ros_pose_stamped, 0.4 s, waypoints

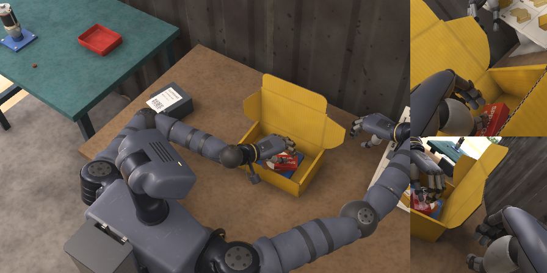R 673 -267 153, 6 37 -93, 17 91 38, 22, tips 15 28 124, 21 65 125, 4 65 126, -13 66 122, -28 67 109. L 560 -85 61, 47 -27 -84, -73 42 -54, 13, tips 15 -35 124, 21 -63 126, 4 -63 125, -13 -64 121, -28 -65 110. Base. Camera -316 -533 1370, 47 43 -77, 58 -81 -9
right_pose: {position: {x: 0.6729, y: -0.2670, z: 0.1529}, orientation: {x: 0.088, y: 0.978, z: 0.191, w: 0.016}}
right_gripper: {position: 0.0223}
right_thumb: {thumb_x: 0.0152, thumb_y: 0.0277, thumb_z: 0.1241}
right_index: {index_x: 0.0209, index_y: 0.0652, index_z: 0.1253}
right_middle: {middle_x: 0.0037, middle_y: 0.0648, middle_z: 0.1255}
right_ring: {ring_x: -0.0126, ring_y: 0.0656, ring_z: 0.1217}
right_little: {little_x: -0.0279, little_y: 0.0672, little_z: 0.1093}
left_pose: {position: {x: 0.5595, y: -0.0850, z: 0.0607}, orientation: {x: -0.479, y: 0.832, z: -0.242, w: 0.140}}
left_gripper: {position: 0.0129}
left_thumb: {thumb_x: 0.0150, thumb_y: -0.0350, thumb_z: 0.1237}
left_index: {index_x: 0.0205, index_y: -0.0626, index_z: 0.1256}
left_middle: {middle_x: 0.0044, middle_y: -0.0631, middle_z: 0.1255}
left_ring: {ring_x: -0.0128, ring_y: -0.0636, ring_z: 0.1213}
left_little: {little_x: -0.0278, little_y: -0.0652, little_z: 0.1095}
base: {forward: 0.0000, left: 0.0000, turn_left: 0.000}

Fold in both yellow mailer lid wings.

right_pose: {position: {x: 0.6475, y: -0.2347, z: 0.1540}, orientation: {x: 0.088, y: 0.978, z: 0.190, w: 0.016}}
right_gripper: {position: 0.0155}
right_thumb: {thumb_x: 0.0152, thumb_y: 0.0318, thumb_z: 0.1236}
right_index: {index_x: 0.0209, index_y: 0.0619, index_z: 0.1248}
right_middle: {middle_x: 0.0037, middle_y: 0.0627, middle_z: 0.1255}
right_ring: {ring_x: -0.0126, ring_y: 0.0635, ring_z: 0.1217}
right_little: {little_x: -0.0279, little_y: 0.0650, little_z: 0.1093}
left_pose: {position: {x: 0.5597, y: -0.0851, z: 0.0541}, orientation: {x: -0.480, y: 0.833, z: -0.239, w: 0.139}}
left_gripper: {position: 0.0321}
left_thumb: {thumb_x: 0.0164, thumb_y: -0.0163, thumb_z: 0.1268}
left_middle: {middle_x: 0.0038, middle_y: -0.0629, middle_z: 0.1249}
left_little: {little_x: -0.0277, little_y: -0.0651, little_z: 0.1095}
